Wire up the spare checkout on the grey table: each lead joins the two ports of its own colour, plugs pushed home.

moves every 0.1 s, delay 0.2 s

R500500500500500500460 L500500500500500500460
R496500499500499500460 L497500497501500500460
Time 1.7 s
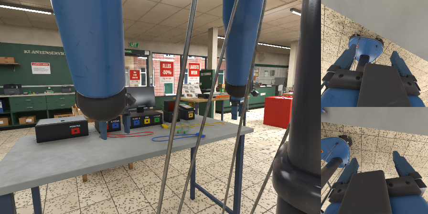C508 R609551488500600500569500572094e575503416 L456551416500600500569500572094e470506338

R489500497500498500460 L491500493502500500460
R477501495500497500500 L481502487503500500500
R465501492500495500460 L471503480505500499500
R456501490500493500460 L464503475506500499460
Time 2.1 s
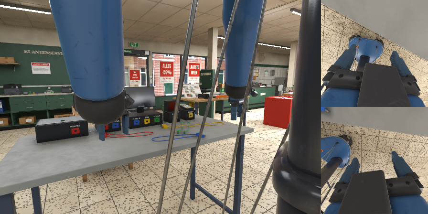C508 R604551486500600500567500574073e572505413 L452551412499600503569499572079e470508333

R452501490500493500469 L461503473507500499468
R452503490500493500500 L461504472507499500500
R453503490500493501500 L461504472507499500500
R453503490500493501500 L462504473507500500500
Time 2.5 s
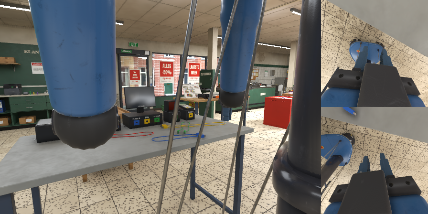C508 R585552476501600500559499581028e563512402 L439553396498599513569492572032e470514316

R453503490501493500500 L462504473506499500500
R453503490501493500500 L462503473506499499500
R452503490501492500500 L461503473507499499500
R452503490500492500500 L461504473507499500500
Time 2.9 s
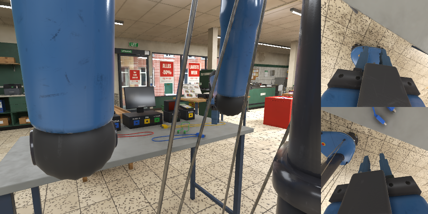C508 R566554466501600502550498587028e556516389 L426554380496597524568485571032e473517303

R452503490500493501500 L461504472507499500500
R453503491500493501500 L461503473507499500500
R453503491500493501500 L462503473506498500500
R452502490499493501500 L466503476505498500500
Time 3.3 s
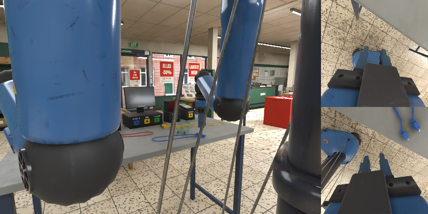C508 R546555456501600502539498592028e553517378 L412556363494594534568478570032e477517295

R452502490499493501500 L472503480505499500500
R452503490499493501500 L481502487
R453503490499493501500 L491501494501499500500
R453503491499492500500
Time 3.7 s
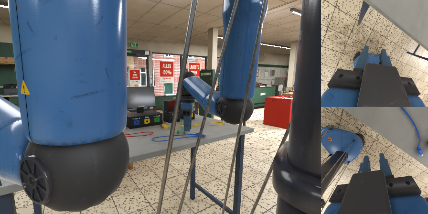C508 R527556446500600501529499596028e553518373 L402557351492591541567474570032e478518294

R452503491499492500500 L500500500500500500500
R452503491500493501500
R452502491500493501500
R452502491500493501500
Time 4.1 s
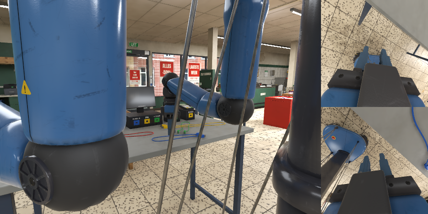C508 R507557436501600501517499598028e553517373 L402557351492591541567474570032e478518294

R452503491500493501500
R452503491499493501500
R451502491499493501500
R451502491500493501500
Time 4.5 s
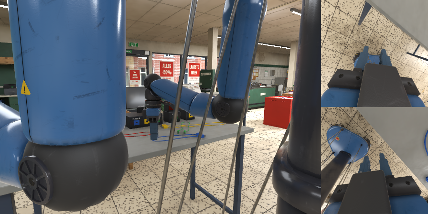C508 R488559426501600500506500600028e548517377 L402557351492591541567474570032e478518294

R452502491500493501500
R452502491500492500500
R451502491500492500500
R451502491500493501500
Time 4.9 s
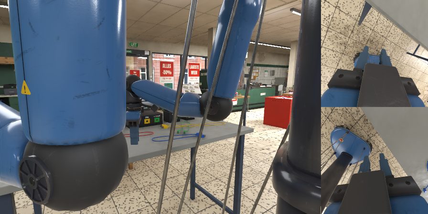C508 R469560416501600500495500600028e538516380 L402557351492591541567474570032e478518294

R452502491500493501500
R452502491500493501500
R452502491499493501500
R454502491499493501500
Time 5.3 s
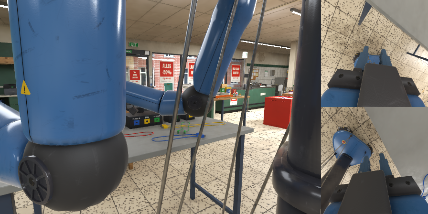C508 R449561407500600501483499599028e524512382 L402557351492591541567474570032e478518294

R456502491500493501500
R464501492500494500500
R476500495500496500500
R488500498
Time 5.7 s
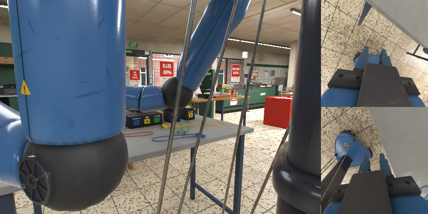C508 R431562398501600500473500596028e509505381 L401557351492591541567474570032e478518294

R496500499
R500499500
hold
hold
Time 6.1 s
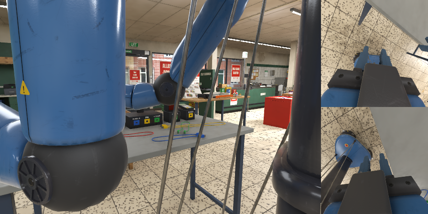C508 R428562396500600500472500596028e506504381 L402557351492591541567474570032e478518294

hold
hold
B502500499
B506499496
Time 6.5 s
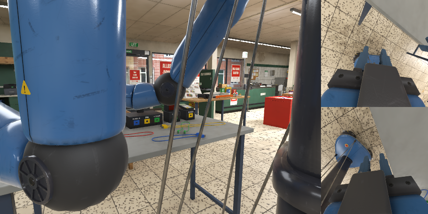C508 R428562396500600500472500596028e507504381 L401557351492591541567474570032e478518294

B511499493
B515499491
B519499490
B523498488
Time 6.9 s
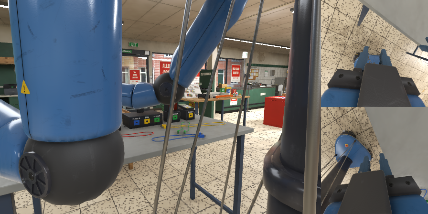C508 R427562401500600500474500597028e505504385 L400557356493591542568474569032e475518299

B526497485
B528497483
B530497482
B532497481
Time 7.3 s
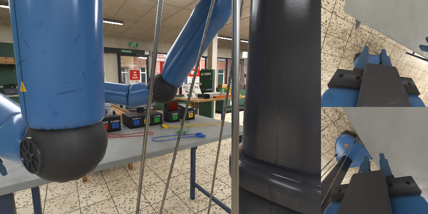C508 R423562415500600500478500598028e501504395 L394557371495591542571474565032e467518310

B534496480
B536496479
B537496479
B538497478
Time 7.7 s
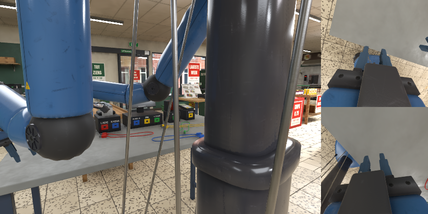C508 R420562433500600500484500599028e496504408 L388557391497591542575474561032e457518326

B537496478
B536496479
B535496480
B534497480
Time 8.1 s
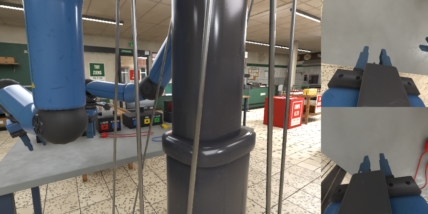C508 R417562453500600500491500600028e491504423 L382557414500591542579474556032e446518344

B532497481
B530497483
B527497484
B524498486
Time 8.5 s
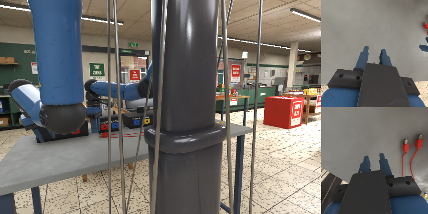C508 R416562471500600500497500600028e488504437 L378557434503591542582474551032e439518360

B520499488
B516499490
B513499492
B509499495
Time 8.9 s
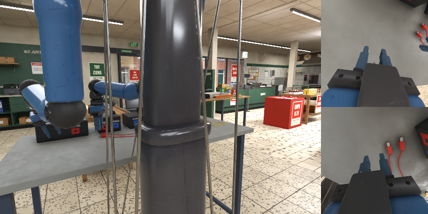C508 R416562483500600500501500600028e486504445 L377557447504591542584474548032e434518370

B505499497
hold
hold
hold
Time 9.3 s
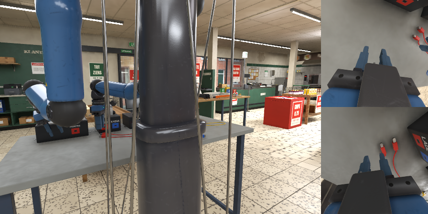C508 R416562486500600500502500600028e486504448 L377557451505591542584474547032e433518374

L500499499
hold
hold
hold
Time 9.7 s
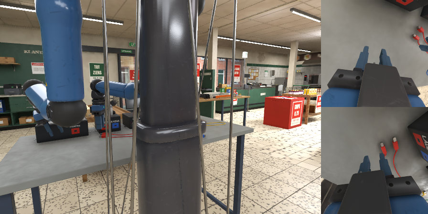C508 R416562485500600500502500600028e486504448 L377557450505591542584474547032e433518373

hold
hold
R499502501500498500500
R498505504500496500500
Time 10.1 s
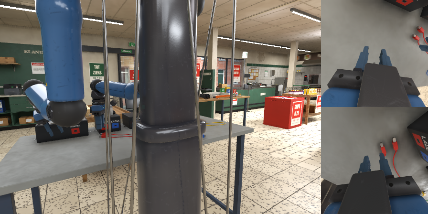C508 R416562486500600500502500600028e486504448 L377557450505591542584474547032e433518374

R497508506500495500500
R496510507500493500500
R496510508500492500500
R496510507500493501500
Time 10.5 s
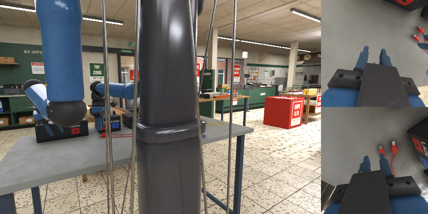C508 R415566488500600500494500600028e484502449 L377557450505591542584474547032e433518373

R496511507500493501500
R497512507500493500500
R497513505501496500500
R498515502501498500500
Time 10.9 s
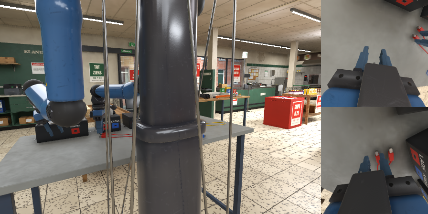C508 R413571491500600499482501598028e481500452 L377557450505591542584474547032e433518373

R499512501
R500507500
R501504500
hold
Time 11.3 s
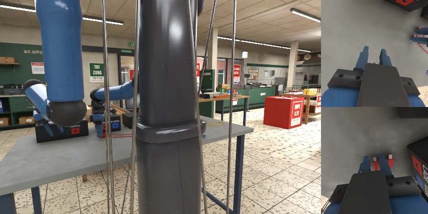C508 R412576492500600500481500598028e479498453 L377557450505591542584474547032e433518373

hold
R500499500500500500472
R500500499
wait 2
R500500500
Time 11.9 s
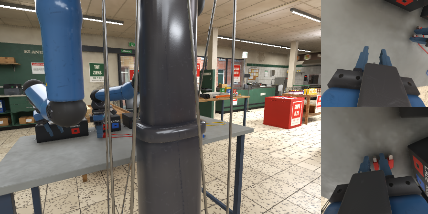C508 R412576492500600500481500598028e479498453 L377557450505591542584474547032e433518373

hold
hold
hold
R500494500
R501487500499501500500
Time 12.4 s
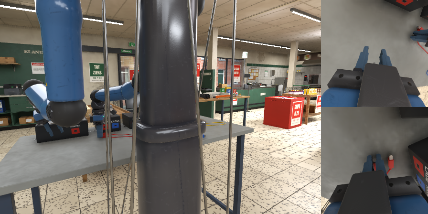C508 R412577492500600500481500598012e479498453 L377557450505591542584474547032e433518373

R502481499497503500500
R502479497496506499500
R503485495493509499500 L501500500
R504493494490512499500 L502500501
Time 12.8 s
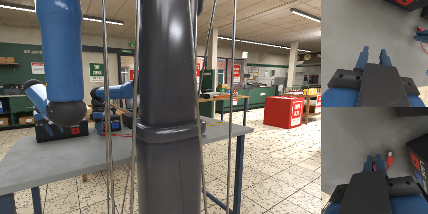C508 R413570492500600497484503599012e481499453 L377557450505591542584474547032e433518373

R504496494490513499500 L507499503501500499500
R504497494490514499500 L511499505501500497500
R504497493489514500500 L516499507502500497500
R504497493489514501500 L519499508502500497500
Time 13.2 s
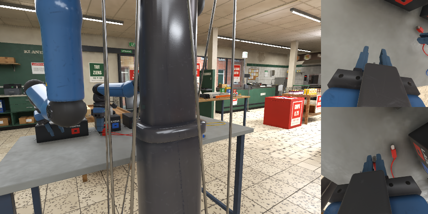C508 R414567489499599484503516599012e481498456 L379557451506590542584473547032e434518373

R504497493489514502500 L520499508502500496500
R503497494490513502500 L520499509503500496500
R502497494490513502500 L520499509503500496500
R503497494490514503500 L520499509503500496500
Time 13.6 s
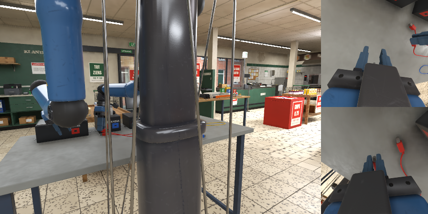C508 R416566486492594468523533592012e485500458 L387557454511589545582467546032e436517371

R503497494490514504500 L519499508502500496500
R502496494490513504500 L519499508502500496500
R502496494490513505500 L520498509503500496500
R502496495491514506500 L520498509503501496500
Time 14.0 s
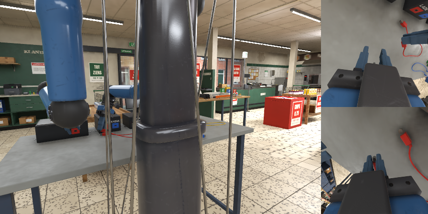C508 R417564483479588457539548579012e491503457 L396556458516586548580460545032e437517369

R501496496491514506500 L520499508502501496500
R501496496491514506500 L520499508502500496500
R501496495492514506500 L519499509503500496500
R502496495492514507500 L519499509503500496500
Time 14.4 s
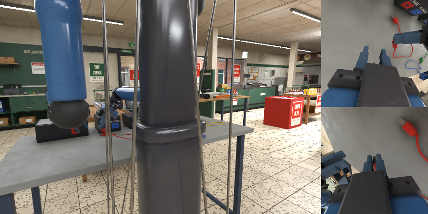C508 R417563481461579452549562562012e498507454 L405556462522583551578454543032e438517367

R502496496492514508500 L520499508502500496500
R502496497493513508500 L520499508502500496500
R501496497494513508500 L519499508503500496500
R501497497494512508500 L517499508503500496500
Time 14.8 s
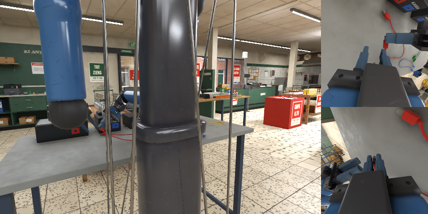C508 R418561479443568454553574542012e507512448 L414555465526580553575448541032e438517365

R501497498496509506500 L512499505
R500498499498506503500 L507499503501500499500
R500499500 L504499502
R500500500500500501500
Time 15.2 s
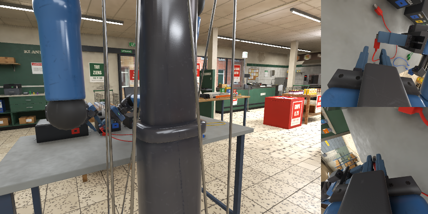C508 R418560478429558460551581529012e513514442 L421555468530577556572443540032e438517364

hold
R500500500500500500500
hold
L501502501
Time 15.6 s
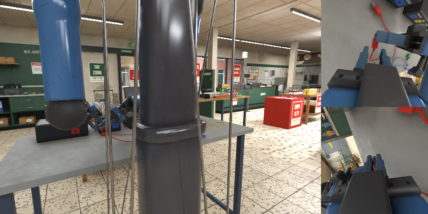C508 R418560478428557460550582528012e513515442 L421555468530577556572443540032e438517363

L502505504
L503509507
L504511509
L503509508
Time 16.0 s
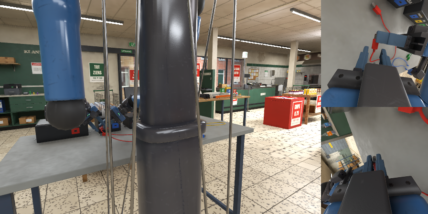C508 R418559478428557460550582528012e513515442 L422558470530577556572443540032e438517364

L502506505
hold
hold
L500499500500500500468
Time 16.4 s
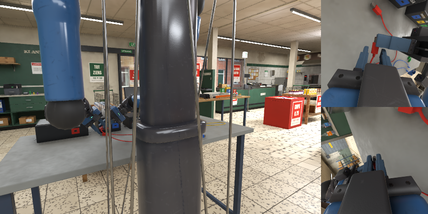C508 R418559478428557460550582528012e513515442 L423561472530577556572443540032e437517366

L500500500
hold
hold
hold
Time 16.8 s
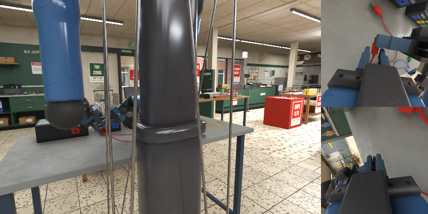C508 R418559478428557460550582528012e513515442 L423560472530577556572443540017e437517366

hold
hold
hold
R500500500500500500516
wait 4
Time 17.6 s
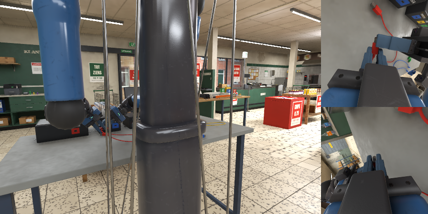C508 R418560478428557460550582528021e513515442 L423561472530577556572443540016e437517366

hold
R503498501
R507494504
R512491506500499499500
R518489508502498497500
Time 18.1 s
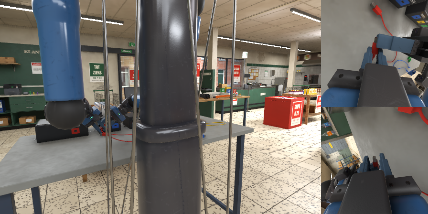C508 R419559479428557460550582528028e513515442 L423561472530577556572443540016e437517366

R518491508504496495500 L499501502499500502500
R515497505506493493500 L496502504498500504500
R513500503507491491500 L492503507496500506500
R512501502508491490500 L489505509495500508500
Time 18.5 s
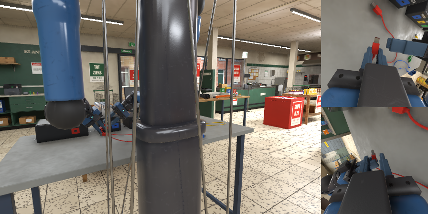C508 R427555482434563460553578534028e514515443 L423561473529578555573445540016e436517367

R512502503509490491500 L487505510495500509500
R513502503509490491500 L487505510494500509500
R513501503510490491500 L488505510494500510500
R513501503511490492500 L488505511494500510500
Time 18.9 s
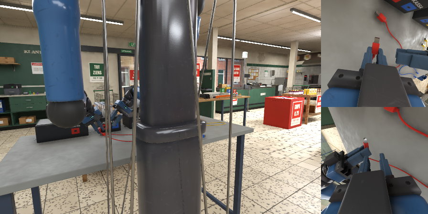C508 R432556483450577460557564551028e512514445 L418563477519585550579457543016e433518374

R513501503511490493500 L488504510494500510500
R513501503510490493500 L487504510494500510500
R512501503511490493500 L487505510494500510500
R512501504512490494500 L487504510495500509500
